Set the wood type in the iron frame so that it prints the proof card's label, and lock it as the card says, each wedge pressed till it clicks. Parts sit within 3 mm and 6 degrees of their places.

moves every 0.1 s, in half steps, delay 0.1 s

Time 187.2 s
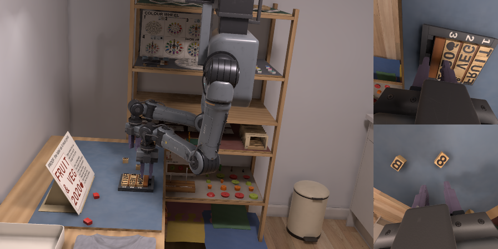C519 R450706737500600500420500559033e536656720 L471712675500600499400500498027e528656608

R500448500e499458494 L500448500e495458498
R500456500e501460497 L500456500e498460501
R500462500e500460500 L500462500e501460502
R500460500e500460500 L500460500e501460502
R500460500e502460499 L500460500e501460502
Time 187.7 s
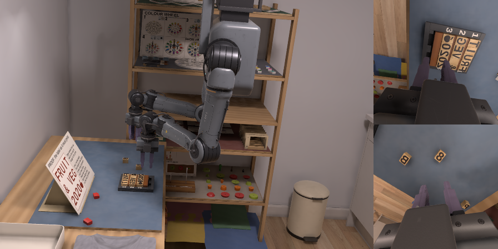C519 R450693737500600500420500560033e535645719 L470700675500600500400500498027e527645608

R500462500e502460499 L500462500e501460502
R501462502e502460499 L500460500e501460502
R500460500e500460500 L500460500e501460502
R500468500e502460504 L500468500e504460505
R500482500e503468507 L502482499e505468506
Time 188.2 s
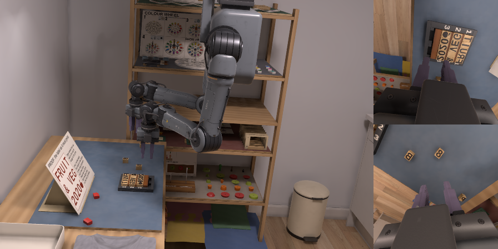C519 R450681737500600500420500560033e535633719 L470687675500600500400500498027e528634608

hold
hold
hold
hold
hold
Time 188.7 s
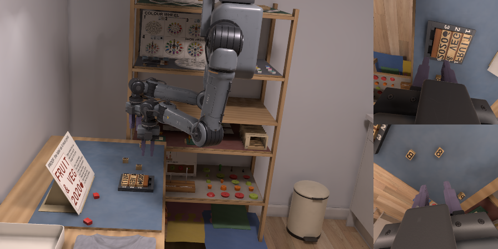C519 R450678737500600500420500560033e536629720 L471685675500600500400500498027e528630609

B500497500
B499486500
B499470500
B499456500
B498449500
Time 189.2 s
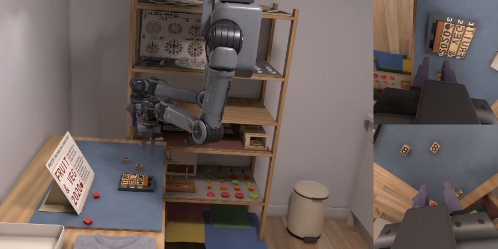C519 R451679743500600500420500560033e536629727 L471685680500600499400500497027e529630615

B498448500
B498454500
B499466500
B500482500
hold
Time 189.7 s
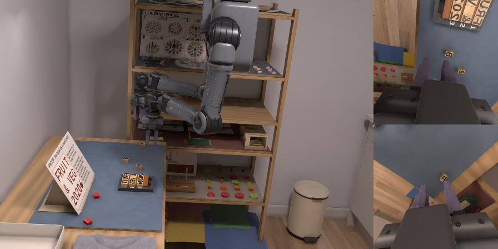C519 R453678771500600500420500560033e538629752 L473685709500600500400500498027e530630641

hold
hold
hold
hold
hold
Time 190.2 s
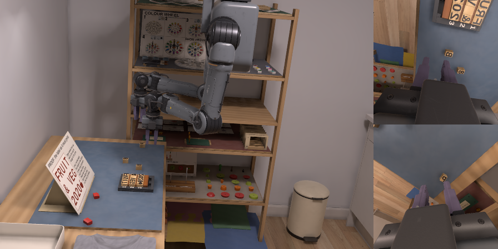C519 R452678770500600500420500560033e538629753 L473685708500600500400500498027e530630641

L494500492500504500500
L485502482500510500517
L473508464500518500500
L459516448500526500500
L445524431500536500500
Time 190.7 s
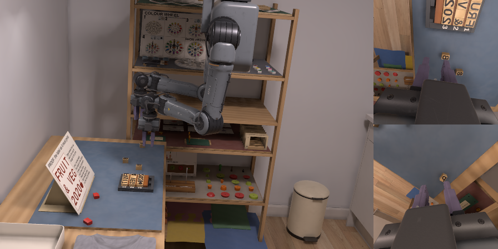C519 R452678770500600500420500560033e538629753 L469686704500600500400500505027e531630641

L437530419500544500500
L433532414500546500500
L430532413500546500500
L430534413500546500500
L432534412500546500500
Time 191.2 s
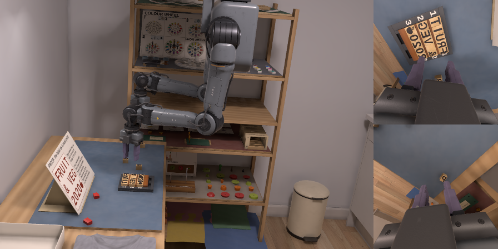C519 R452678770500600500420500560033e538629753 L450695679501600500412500548044e532630642

L432536412499546503500
L432536412499546503500
L432538412500546500500
L431538415500546500500
L439534424500540500500
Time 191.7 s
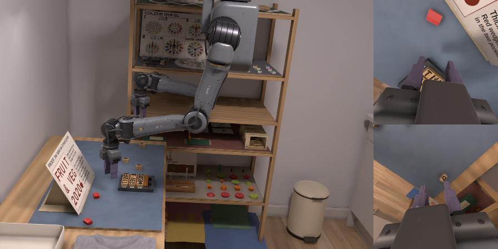C519 R452678770500600500420500560033e538629753 L431706655501600500442500582044e519628641

L452528438500532500500
L467522456501522502500
L479516472501514502500
L490508487
L497502497498502501500
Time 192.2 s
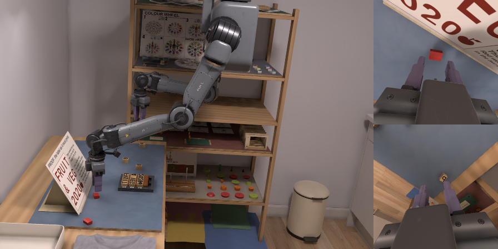C519 R452678770500600500420500560033e538629753 L421712642500600500463500593044e505623635

hold
hold
L500516500
L501534502
L503540501
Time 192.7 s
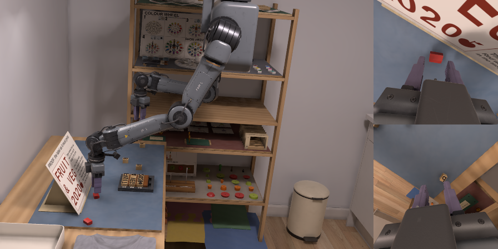C519 R452678770500600500420500560033e538629753 L421714642500600500463500593044e503622635

L500534500
L500524500
L498514501
L501508502
hold
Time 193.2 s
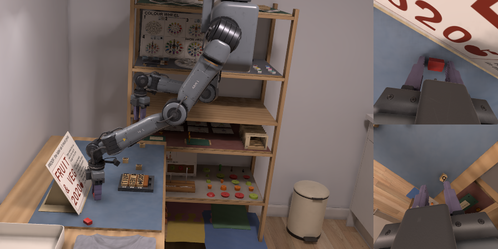C519 R452678770500600500420500560033e538629753 L421722642500600500463500593044e498620636

hold
L499500498500500500477
hold
hold
hold
hold
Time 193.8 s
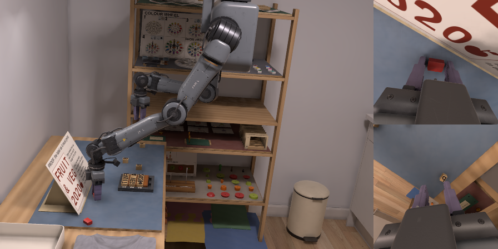C519 R452678770500600500420500560033e538629753 L421722642500600500463500593034e498620636

hold
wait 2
L500474500500500500490
L502452499
L512458497
L525472493
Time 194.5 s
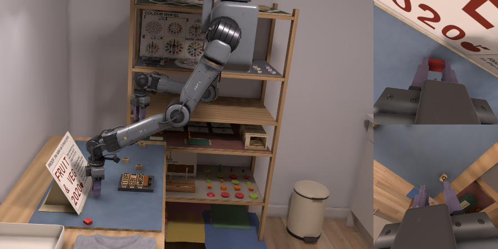C519 R452678770500600500420500560033e538629753 L421718642500600500463500593029e502622635

L546480486
L571484477
L596490470
L609496464e612520487
L603502466e600510488
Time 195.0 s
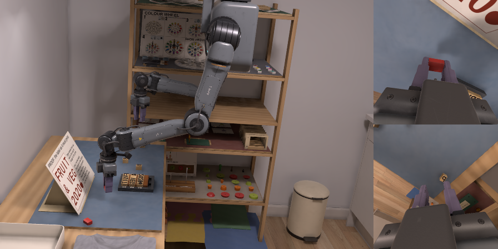C519 R452678770500600500420500560033e538629753 L433711638500600500463500593029e522628633

L585506470
L560510482
L537514490
L517528494
L505540496
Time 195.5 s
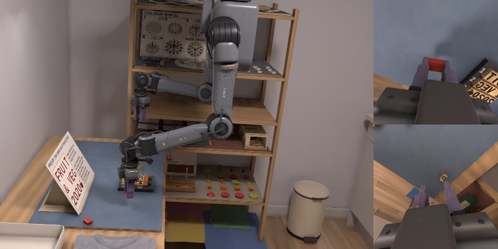C519 R452678770500600500420500560033e538629753 L457713630500600500463500593029e542630631

L499538498
L498528501
L501520502
L502512499500500500515
L500504500
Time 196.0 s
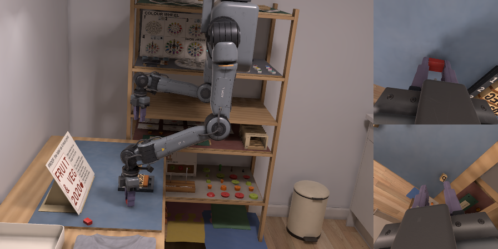C519 R452678770500600500420500560033e538629753 L457721630500600500463500593029e539629629

hold
hold
L500500500
hold
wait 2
L500482500
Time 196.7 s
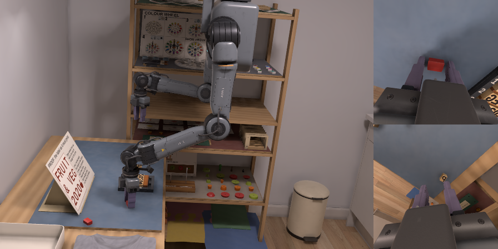C519 R452678770500600500420500560033e538629753 L458722630500600500463500593044e539629629

L499466498501500497500
L497466497508498479500
L494472496516498458503
L488470499521500444500
L491468500523502444500
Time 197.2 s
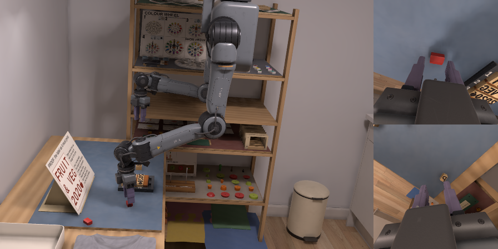C519 R452678770500600500420500560033e538629753 L457715629516599506462500593044e531630635

L495476502516502462500
hold
hold
hold
hold
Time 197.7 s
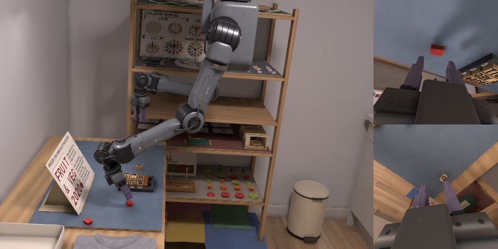C519 R452678770500600500420500560033e538629753 L456711629542589516463500593047e512626637

hold
hold
L497518499
L496536500
L497540499
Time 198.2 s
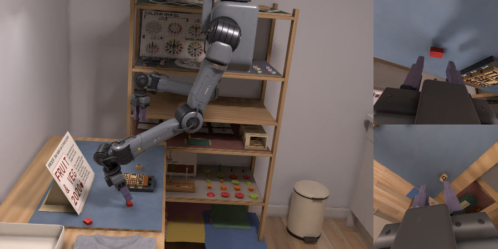C519 R452678770500600500420500560033e538629753 L456712629542589516464500593047e511626636

L499536498
L500526500
L500514500
L500506500
hold
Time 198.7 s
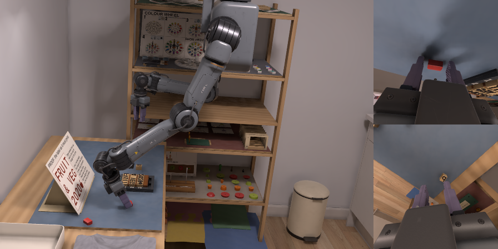C519 R452678770500600500420500560033e538629753 L455720629542589516463500593047e506624632

hold
L500500500502500499474
hold
hold
hold
hold
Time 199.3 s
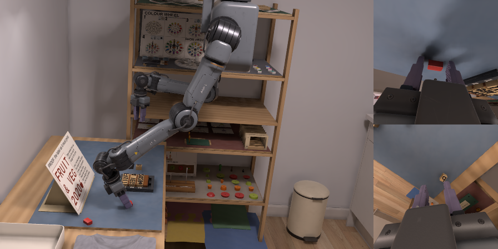C519 R452678770500600500420500560033e538629753 L455721629543589517463500593040e506623632

hold
hold
hold
L498474501
L499452503
L505456506498506501500
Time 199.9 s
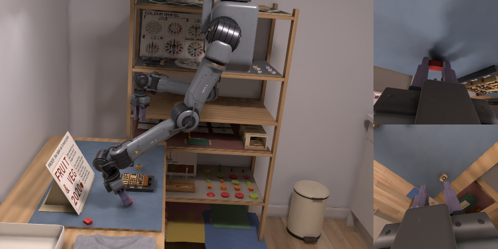C519 R452678770500600500420500560033e538629753 L455717629542589517463500593029e507624633

L510466513499514503500
L517474528496524511500
L522478545494532525500
L527486560491532544500
L525490570490524560500
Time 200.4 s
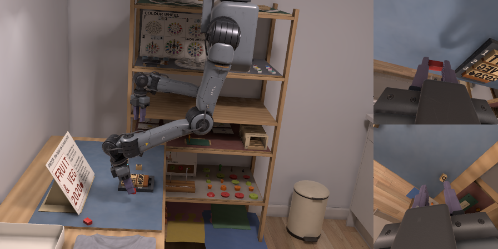C519 R452678770500600500420500560033e538629753 L459708637531595505483500599029e522628640

L524492573495516562500
L521494570500510557500
L517496567501506555500e558468375
L519498562501506550500e522466389
L522500558500504548500e488472411
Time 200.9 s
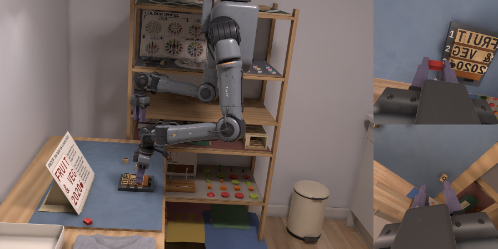C519 R452678770500600500420500560033e538629753 L464706656478598499495500600029e551626617

L519500551498502549500e473484446
L522502554498502554500e492502501
L524502557498500558500e515516544
L525500559498500558500e522520569
L522500558497500556500e522520582
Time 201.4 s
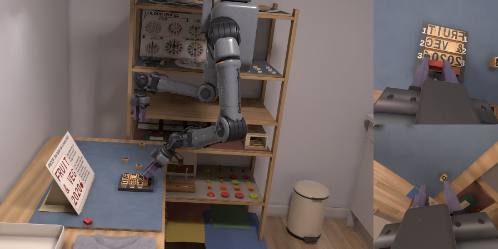C519 R452678770500600500420500560033e538630753 L470707672434576499497499600029e550624610

L520504550495500548500e516518585
L516508536498500534500
L507508521500500520500
hold
hold
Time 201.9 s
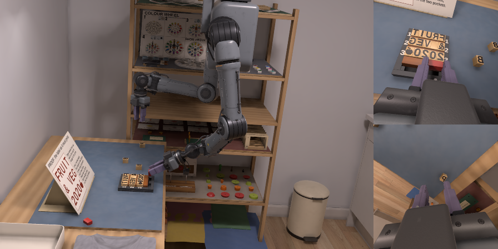C519 R452678770500600500420500560033e538630753 L474708682414550498497499600029e554628628

hold
hold
hold
L502510499498500501500
L504520500
L503520501
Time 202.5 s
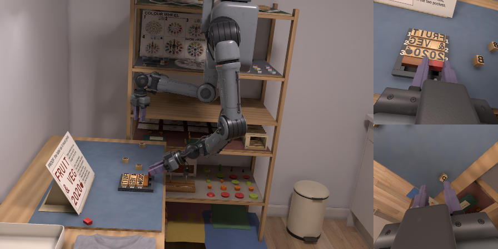C519 R452678770500600500420500560033e538630753 L474709682413550498497500600029e553628629

L500514500
L497510499
L496508502
L496506502
L498506501
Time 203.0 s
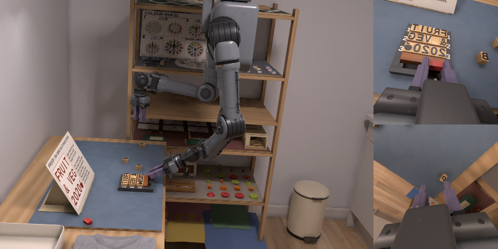C519 R452678770500600500420500560033e538630753 L474713682413550497497500600029e553629632

L499508498
L499512498500500500510
L499508498500500500508
hold
hold
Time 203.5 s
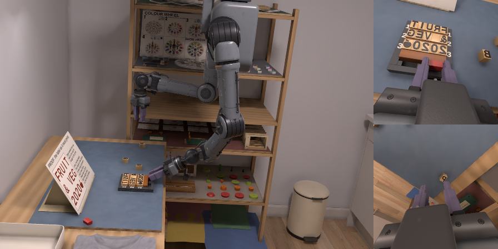C519 R452678770500600500420500560033e538630753 L474715682413550498497500600033e552629634

hold
hold
hold
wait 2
L500480500
L500460500
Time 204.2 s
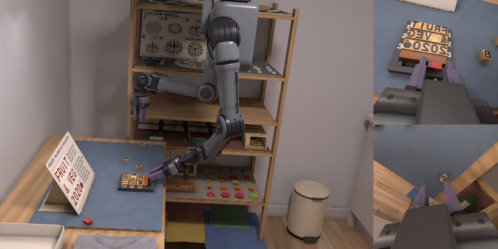C519 R452678770500600500420500560033e538630753 L474714682413550498497500600037e552629634

L497466493498504496500
L490480487499512492509
L480486474500524485500e473484402
L474490461499536474500
L466492445493550466500
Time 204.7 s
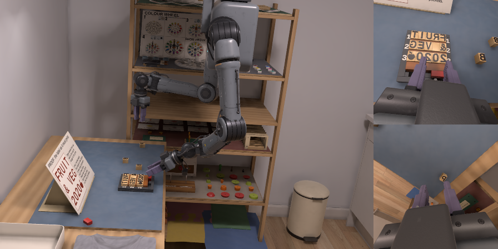C519 R452678770500600500420500560033e538630753 L471707678419558508511500599037e551626618

L461494438489558461500e411426347
L462496431485560461500e401420373
L466498430481558463500e409426410
L467502427475558465500e411440444
L462502421471560465500
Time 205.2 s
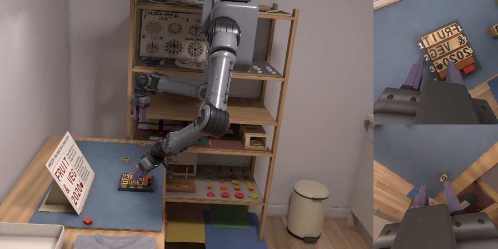C519 R452678770500600500420500560033e538629753 L462706660456584532560502580046e530609583

L461502414467562466500
L460500413463562471500
L460502413461560476500
L456502412459560481500
L453504410457562487500
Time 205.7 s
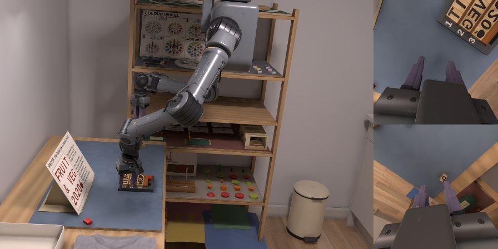C519 R452678770500600500420500560033e538630753 L451707637493599514594502533046e506600583

L449504411455562492500
L449504411453560497500
L445504413453560504500
L443504412456562509500
L441504413457560513500e480478500
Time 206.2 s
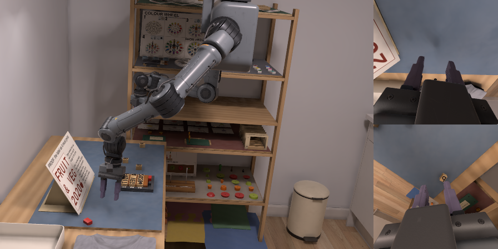C519 R452678770500600500420500560033e538630753 L437708612492596474597501475046e490596591

L447506421462554517500e486478493
L451506436469546518500
L466508454478534514500
L476508471487522510500
L487506486494512507500
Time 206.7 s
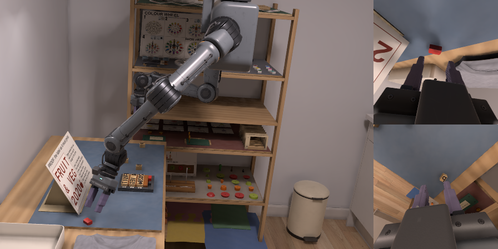C519 R452678770500600500420500560033e538629753 L425709595466583457578499437046e487592590

hold
hold
L498500501
L498502501
L496514502500502500500
L496532500
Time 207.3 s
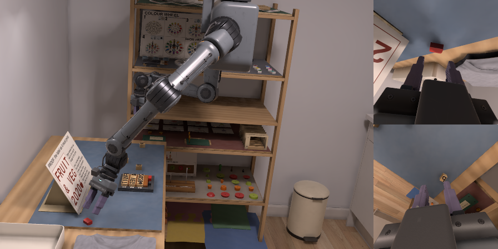C519 R452678770500600500420500560033e538629753 L424710594462582457576500435046e487592590

L496540502
L498538501
L502528499
L502516499
L500508500
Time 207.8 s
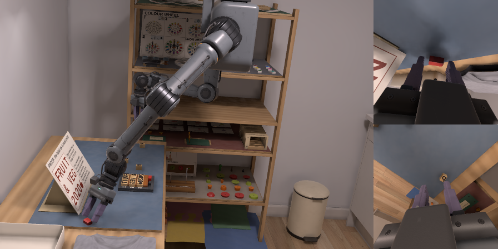C519 R452678770500600500420500560033e538629753 L423719594462582457575500434046e486598597

hold
hold
L500500500500500500475
hold
hold
hold
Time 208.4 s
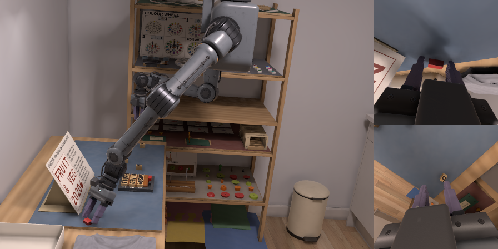C519 R452678770500600500420500560033e538629753 L423720594462582457575500434045e486599598

hold
hold
hold
L500500500500500500490
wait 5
L500474500
L501452502500498500500
L505454502503494497500
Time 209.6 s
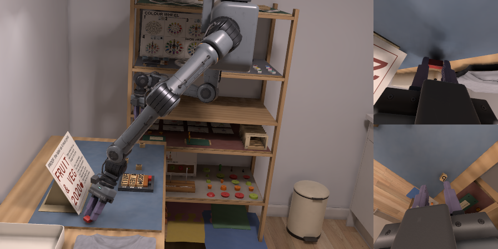C519 R452678770500600500420500560033e538629753 L423716594462582457575500434029e486597596

L513470514506488495500
L527478532515474489500
L543480546522458486500
L554482561532446483500
L563488577540436482500
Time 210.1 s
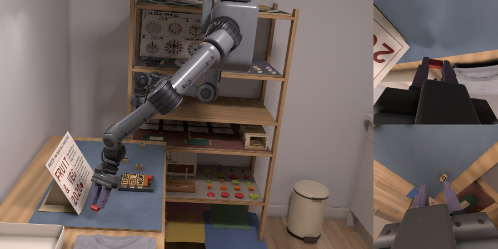C519 R452678770500600500420500560033e538629753 L431708602479590462589501455029e488594590

L566492582544432487500e517516499
L563496586545432493500e528512485
L560498585546432499500
L559500587547432503500
L557500586546432510500
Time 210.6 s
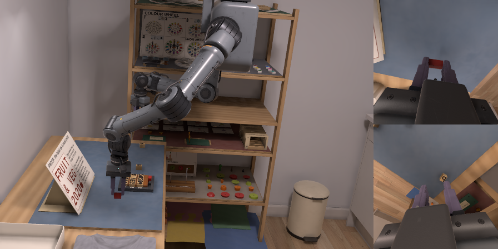C519 R452678770500600500420500560033e538630753 L447706625499600497598502518029e496598587

L551500584545432517500
L549500583542432525500
L546500582537432529500
L543500575532434532500
L539500568528438533500
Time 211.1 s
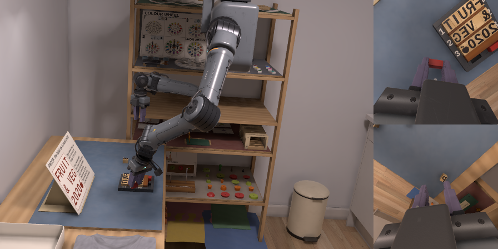C519 R452678770500600500420500560033e538629753 L460706646475593525572501569029e520602578

L539500566524440538500e612558548
L540502563518440540500e636578592
L544506553513440538500e633574624
L540506541507444534500e600560635
L532506532501454530500
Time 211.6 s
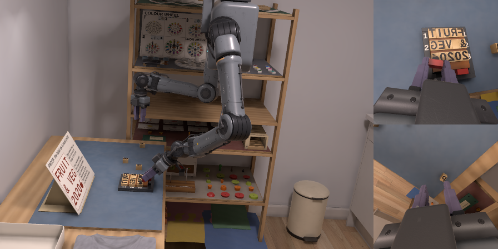C519 R452678770500600500420500560033e538629753 L470707663433573517524499597029e550617595

L524508524498468521500
L516506515499482512500
L507504506498492505500
hold
hold
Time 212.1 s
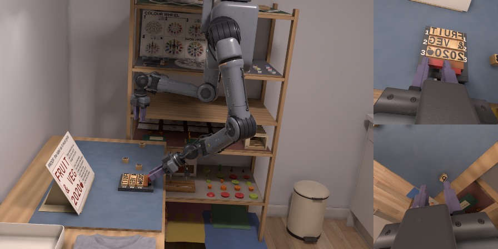C519 R452678770500600500420500560033e538629753 L475708669420560498498501600029e560624617

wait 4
L499502498
hold
hold
hold
L500508500
